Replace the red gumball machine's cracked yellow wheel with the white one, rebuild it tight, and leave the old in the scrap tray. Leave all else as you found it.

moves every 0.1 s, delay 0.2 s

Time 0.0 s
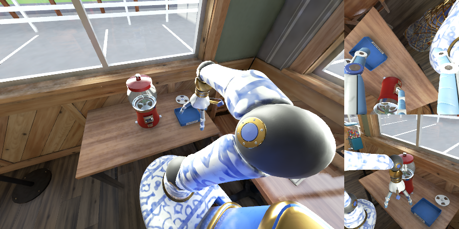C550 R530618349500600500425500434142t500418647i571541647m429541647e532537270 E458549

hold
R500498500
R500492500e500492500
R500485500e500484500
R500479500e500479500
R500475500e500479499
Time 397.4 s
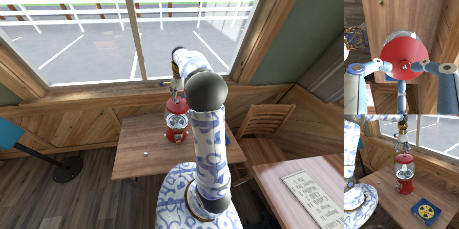C549 R505615384500600500531500595043t500470632i526515632m475514632e515543303 E493549

R481512470500481499500
R482514472500481500500
R483514475499481501500
R483515477499481500500
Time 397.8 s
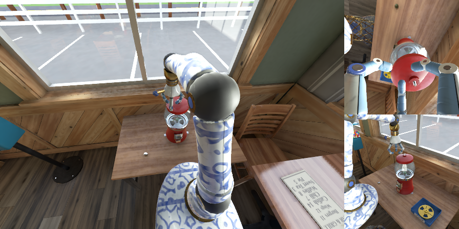C549 R497619371501600501505499600043t500470632i526515632m475515632e517538294 E493549

R483516479500481500500
R483516481500481500500
R483517483500481500500
R483518484500482500500
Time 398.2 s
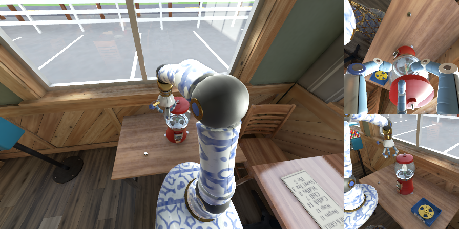C549 R489625361500600501476500597043t500470632i526515632m475515632e517536289 E493549

R483518485499482500500
R482518487499481501500
R482519489500481501500
R483520489500481500500
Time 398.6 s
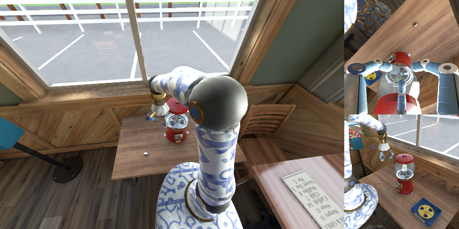C549 R481633354501600500450500587043t500470632i526515632m475515632e515537288 E493549

R483520490500481500500
R482520491500481500500
R481521492500481500500
R482521493500482501500
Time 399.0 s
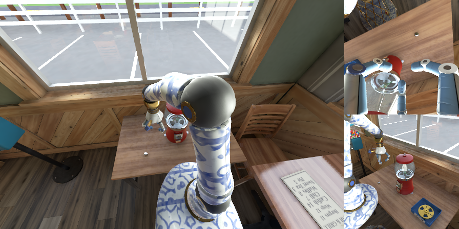C549 R474641349500600500429500571043t500470632i526515632m475515632e512538291 E493549

R482522494500481501500
R482523494500481500500
R481524495500481500500
R482526495500482501500
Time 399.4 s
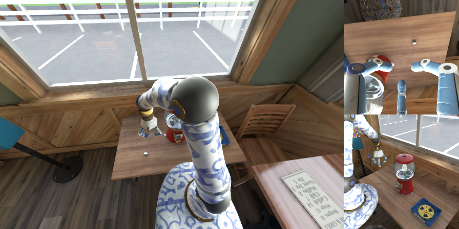C549 R465652346500600500410500544043t500470632i526515632m475515632e507541296 E493549

R483528495501481501500
R484529495501481501500
R485532495500481501500
R486534496500481500500
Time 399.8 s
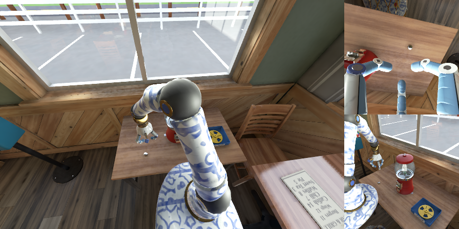C549 R457664344500600500401500517043t500470632i526515632m475515632e500546302 E493549

R487538497500481500500
R487542496500481501500
R489546497501482501500
R492549497501483501500
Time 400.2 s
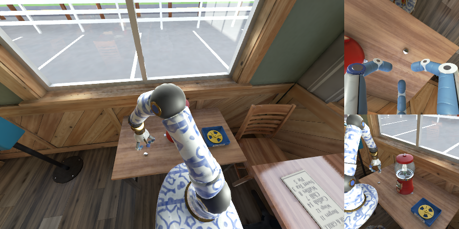C549 R451679342501600500401501487043t500470632i526515632m475515632e493555310 E493549

R494550498500485501500
R497547499500487500500
R499536500501492500500
R500522500501497501500
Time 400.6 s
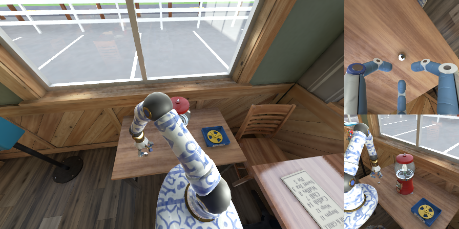C549 R447700341500600500407500462043t500470632i526515632m475515632e484569318 E493549

R501510499
hold
hold
R500499500
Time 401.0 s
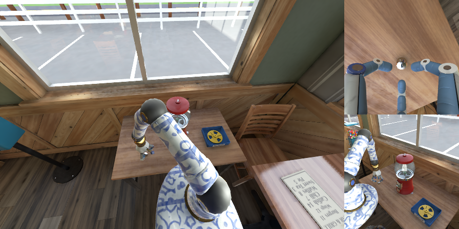C549 R446712341500600500411500455043t500470632i526515632m475515632e480578321 E493549

R500500500
R500505500
R500511500499500499500
R500516500
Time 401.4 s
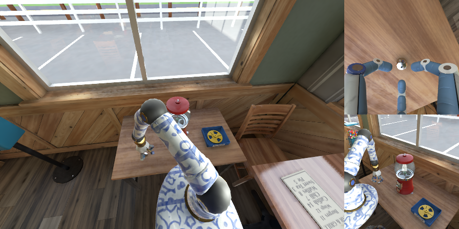C549 R446712341500600500411500455043t500470632i526515632m475515632e480578321 E493549

R500518501
R500516500
R500511500
R500506500
